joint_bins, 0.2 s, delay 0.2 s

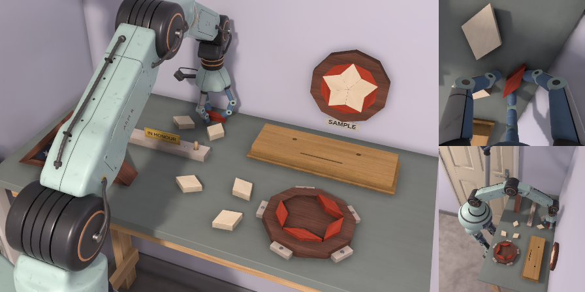R joints -20 43 66 -4 61 16, 578 212 899, 2 1 -100, 100 9 2, 43, tips 0 -29 147, 26 15 146, -25 15 146. Torso joints 235. Base. Camera -283 -524 1621, 62 51 -59, 64 -77 1

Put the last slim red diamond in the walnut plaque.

128 128 128 128 128 128 77 128 128 128 128 128 128 128 128 128 128 128 128 128
